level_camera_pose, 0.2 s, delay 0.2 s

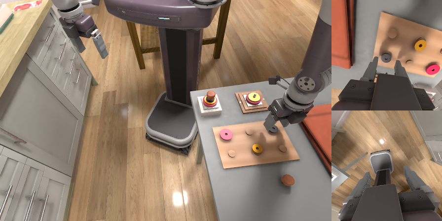R -300 373 530, 0 100 0, -91 0 41, 94. L 326 557 301, 0 100 0, -99 0 -17, 49. Base. Camera 605, -8 82 56, 100 10 0
R425593383500600500409500541094 L582639325500600500401500483049 B500500500

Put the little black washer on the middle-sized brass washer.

R425593382500600500409500541094 L582645325500600500401500483049
